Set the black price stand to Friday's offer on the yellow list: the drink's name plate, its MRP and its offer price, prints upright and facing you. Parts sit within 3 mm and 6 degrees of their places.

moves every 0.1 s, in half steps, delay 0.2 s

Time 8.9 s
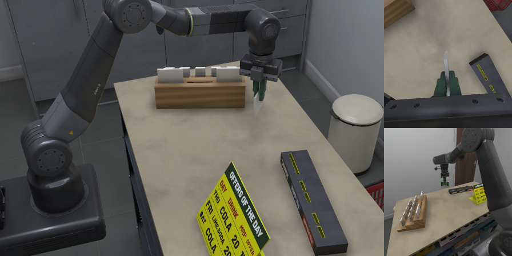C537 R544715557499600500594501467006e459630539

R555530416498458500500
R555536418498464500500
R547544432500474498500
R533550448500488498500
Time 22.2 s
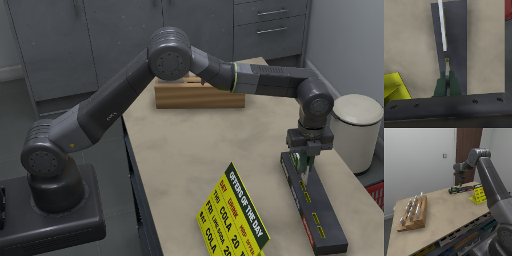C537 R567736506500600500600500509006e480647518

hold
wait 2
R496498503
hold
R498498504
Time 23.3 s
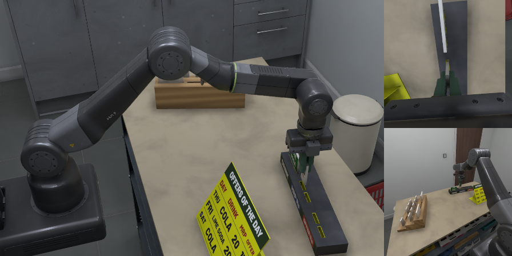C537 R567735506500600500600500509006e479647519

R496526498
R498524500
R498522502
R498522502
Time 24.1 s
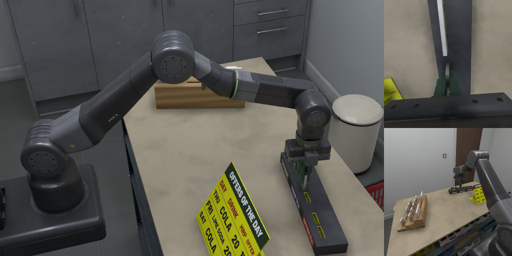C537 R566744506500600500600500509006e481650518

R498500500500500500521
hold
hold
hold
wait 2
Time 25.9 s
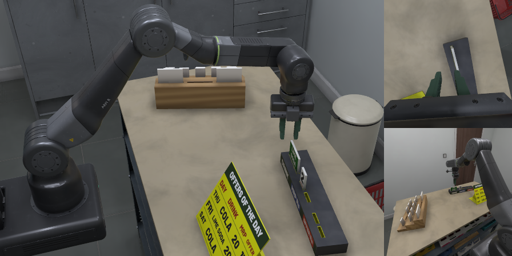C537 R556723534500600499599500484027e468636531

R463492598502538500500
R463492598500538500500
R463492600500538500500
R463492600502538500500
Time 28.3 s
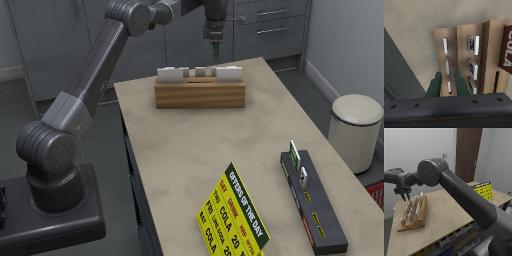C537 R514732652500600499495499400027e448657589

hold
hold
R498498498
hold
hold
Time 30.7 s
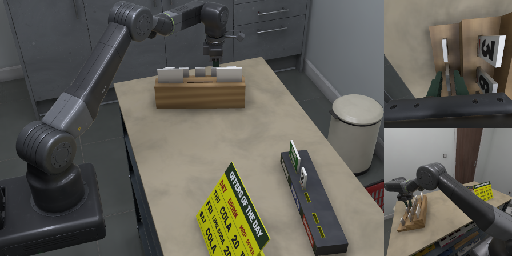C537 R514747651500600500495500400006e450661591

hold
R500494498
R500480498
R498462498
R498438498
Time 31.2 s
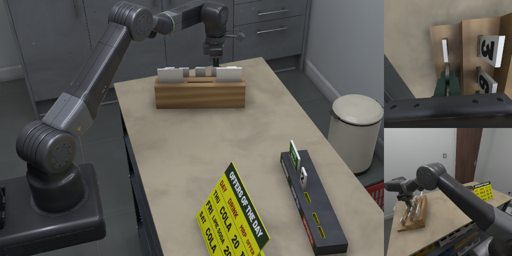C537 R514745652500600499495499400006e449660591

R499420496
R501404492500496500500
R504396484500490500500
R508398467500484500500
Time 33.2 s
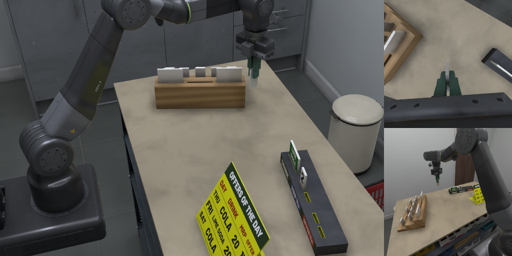C537 R541705574500600500574500432006e454628546

R533498397498468500500
R533500397498470500500
R532498397500470500500
R533498397500470500500
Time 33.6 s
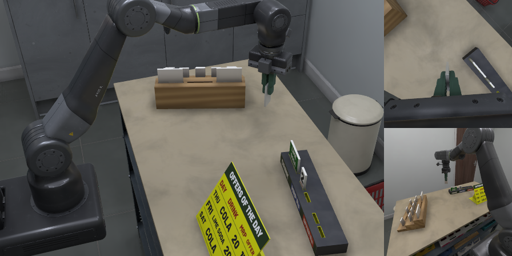C537 R548704551500600500588500452006e458629537

R533498397498470498500
R533498397498468498500
R532498397500468500500
R532502397500470500500
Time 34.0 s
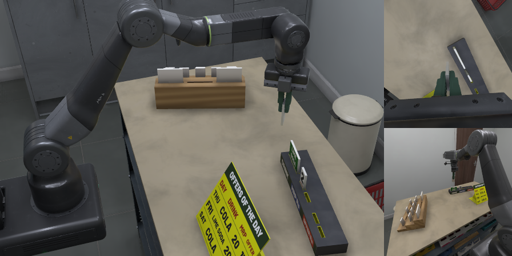C537 R556704528500600500597500474006e464632528

R531510399498470500500
R530526405498472500500
R527544415500476498500
R523564432500480498500
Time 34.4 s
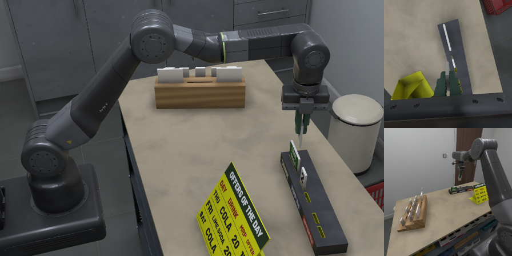C537 R564707506499600500600501497006e472639518

R515580449500486500500
R508588473498492500500
R501584490498496498500
R498564500
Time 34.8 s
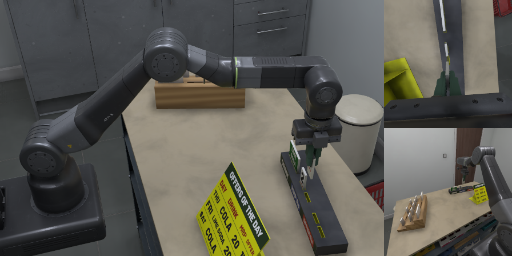C537 R568725494499600500600501508006e479646513

R498542502
R498520502500500500500
hold
hold
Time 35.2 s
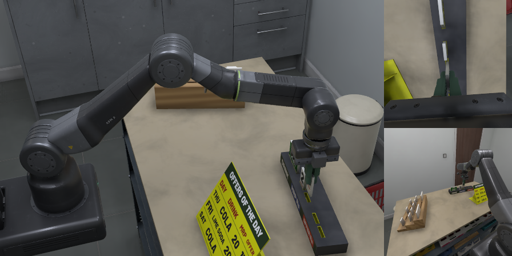C537 R568735494500600500600500509006e481649512

hold
hold
R498498504
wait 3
R496508501
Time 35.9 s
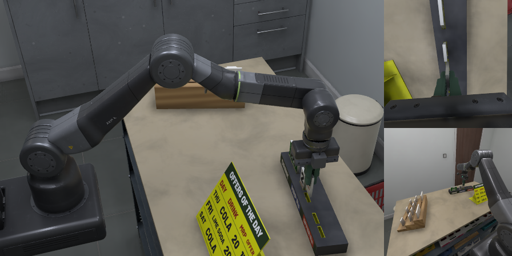C537 R568735495500600500600500509006e481649513

R494520501
R496524501
R496524501
R498524502
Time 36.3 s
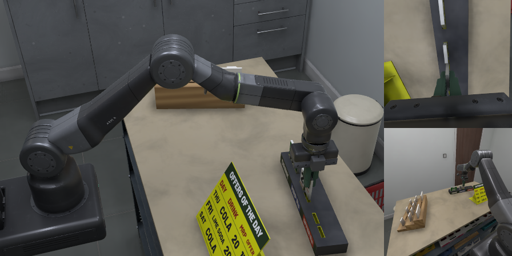C537 R567739495500600500600500509006e481650513

R498522502
R498512502
hold
hold
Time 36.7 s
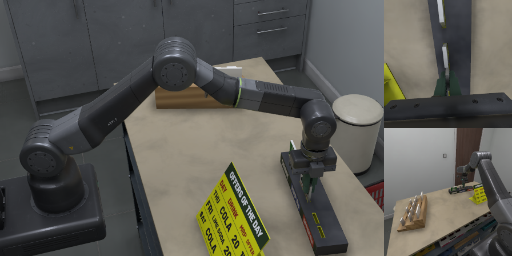C537 R567743495500600500600500509006e482651513

R498498502500500500521
hold
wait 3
R498498500
R498496500
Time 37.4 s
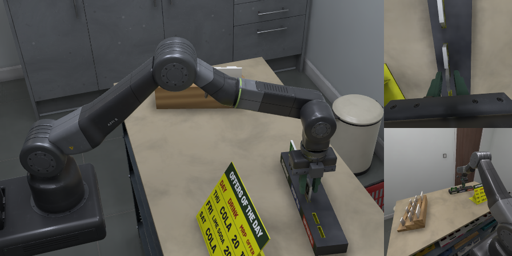C537 R567744495500600500600500509027e482651513

R498480500
R496462501
R493446507
R488440517
R473446541500504500500
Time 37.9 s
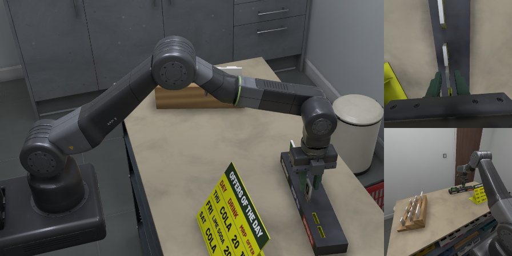C537 R567738495500600500600500509027e480648513

R455458565500508500500
R445468580500516500500
R441478585500522500500
R440484589500528500500
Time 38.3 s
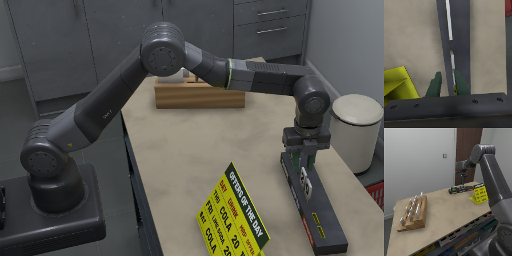C537 R560728505500600500600500504027e471638519

R440488589500534500500
R438490589502536500500
R438490589502534500500
R438490589500534502500
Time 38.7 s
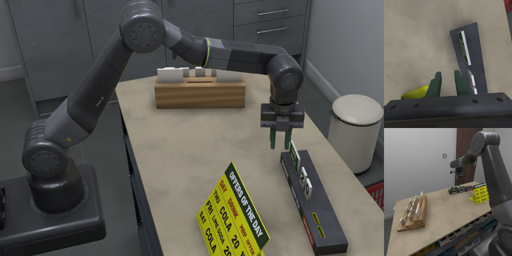C537 R547725525501600499598499481027e460628527

R440490589500534502500
R440490589502536500500
R438490587502536500500
R440490587500534500500
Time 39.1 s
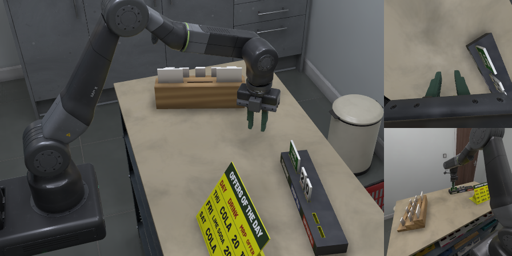C537 R534723545500600499590500456027e450623535

R440490589500534500500
R438490589502536500500
R438490587502536500500
R440490587500534502500
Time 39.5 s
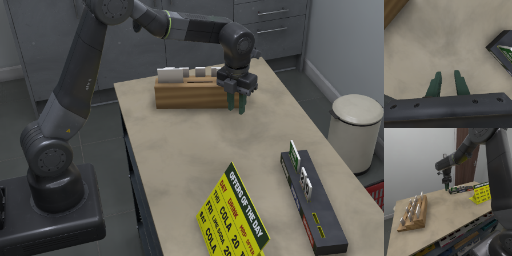C537 R521721564500600499575499434027e441619541

R440490587500534502500
R440490587502536500500
R438490587502536500500
R438490587502536500500
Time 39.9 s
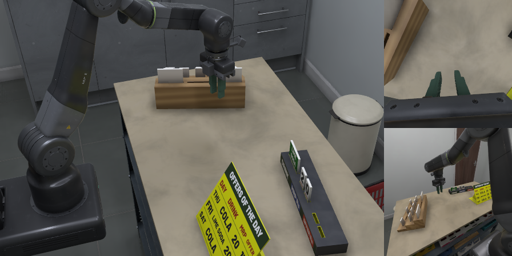C537 R508719584500600499554499416027e434618548

R440490587502534500500
R440490587502534500500
R440490587500536500500
R439490585500536500500
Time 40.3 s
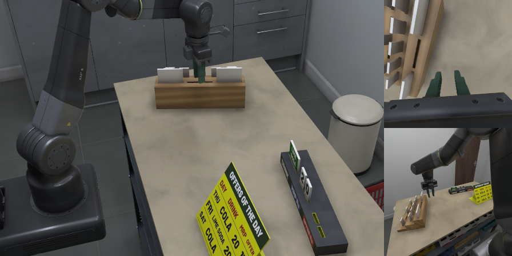C537 R495717604500600500530500405027e428618555

R438492587502532500500
R441498585502528502500
R443506583502522502500
R450522572502514500500
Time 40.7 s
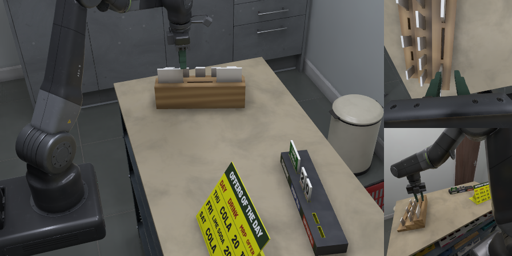C537 R482716623500600499505499400027e423620563

R459534555
R476538531502502500500
R491534511
R498520502
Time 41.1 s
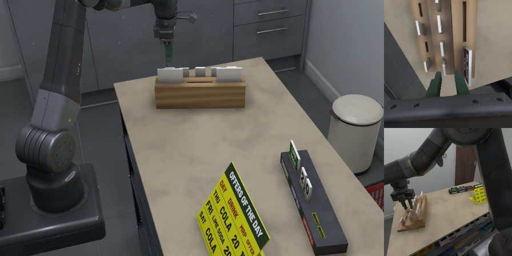C537 R472722638500600500496500400027e421625571

R498504498500500500500
hold
R498498498
hold
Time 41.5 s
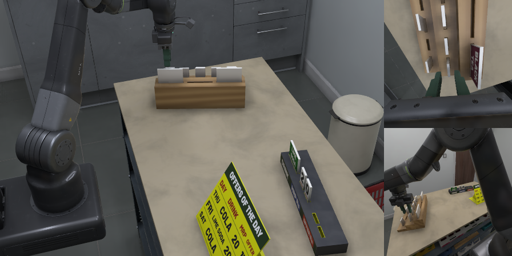C537 R471726639500600500495500400027e421626572

hold
R501498496
R501498494
hold
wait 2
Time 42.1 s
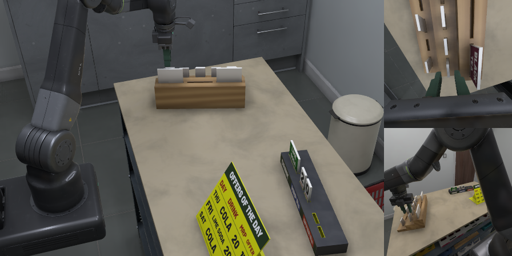C537 R472726639500600500495500400027e422626572

R498514498
R498530498
R498542498
R498544498
R498538498
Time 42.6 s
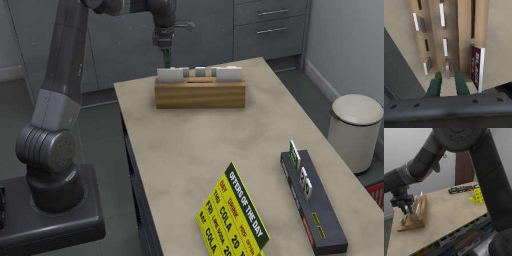C537 R472730639500600500495500400027e422627574

R498526498
R498514498
hold
hold
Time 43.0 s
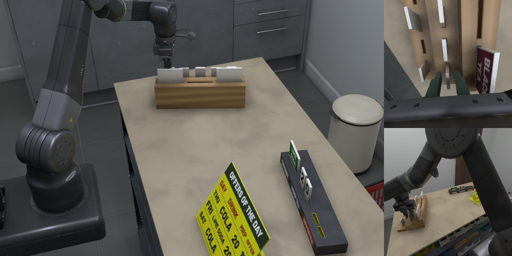C537 R471738639500600500495500400027e424629577

hold
R498498498500500500474
hold
hold
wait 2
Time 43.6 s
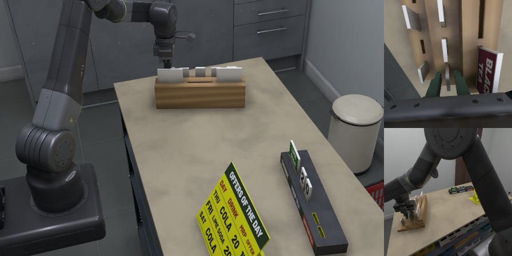C537 R471738639500600500495500400017e424630577

hold
R500488498
R500472498
R499452496
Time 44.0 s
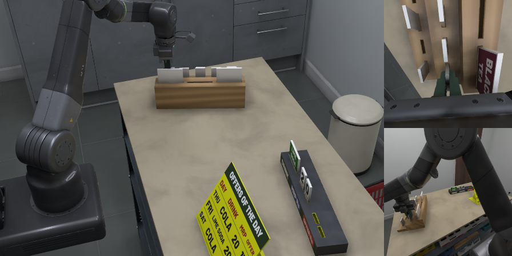C537 R471737639500600500495499400006e424629577

R499432496
R503414492500498500500
R508404483500494500500
R517406466500490500500
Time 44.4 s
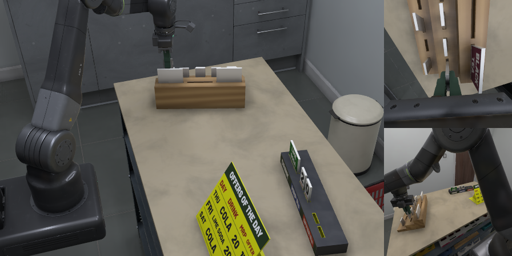C537 R472724638500600500496500400006e421625571

R529420449500486500500
R539440432500480500500
R547462419500474500500
R550482410498472500500
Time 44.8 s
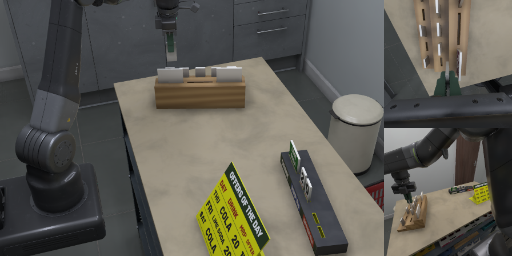C537 R478706628500600500507500400006e420619561

R552498408498472500500
R554508408500472500500
R554510408500470498500
R553508406500470498500
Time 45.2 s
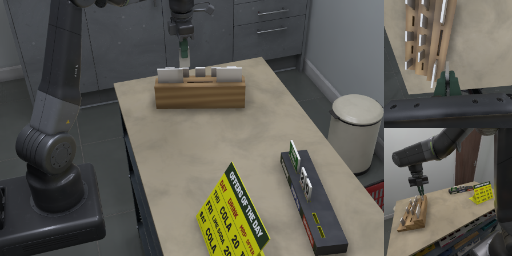C537 R490705608499600500528500404006e423615552

R553508406498472500500
R552510408498472500500
R554510408500470500500
R552508408500470498500
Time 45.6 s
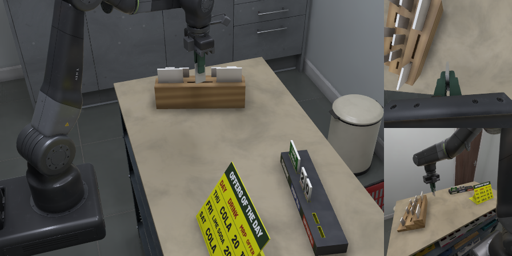C537 R502708588499600500549500413006e428614545

R552510408498470498500
R552510408498470500500
R554510408500472500500
R552508408500472498500
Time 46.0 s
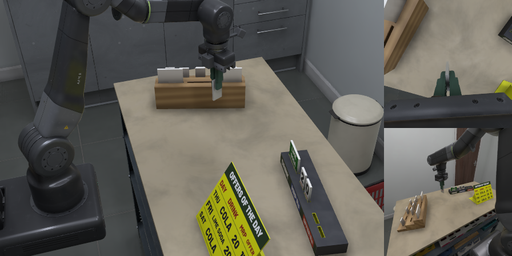C537 R514710568499600500568500427006e434615539

R552510408498470498500
R552510408498470500500
R552510408500472500500
R552510408500472498500
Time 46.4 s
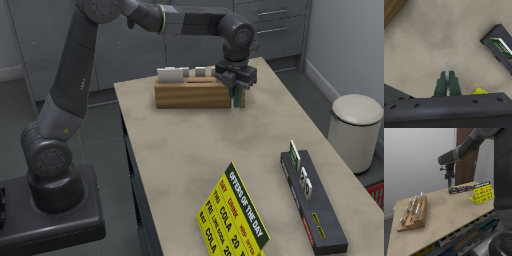C537 R526712548500600500582500443006e442618533

R552508410498470498500
R552508410498470500500
R552510410500470500500
R552510408500470498500
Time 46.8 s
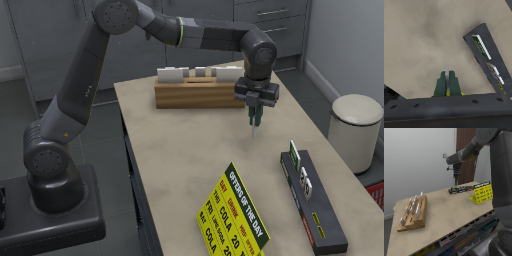C537 R538715528499600500593500463006e452622526

R552510408498472498500
R552510410498472500500
R552510410500470500500
R552510410500472498500
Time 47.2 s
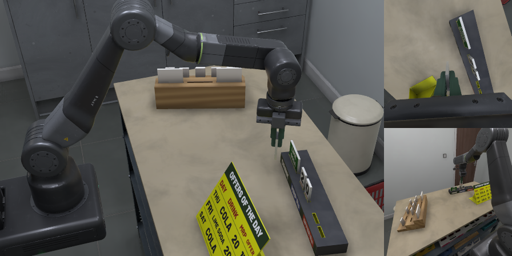C537 R550717508500600500599500485006e463629519

R552512410500476498500
R550520412498480500500
R549530416498486500500
R542540429500490498500
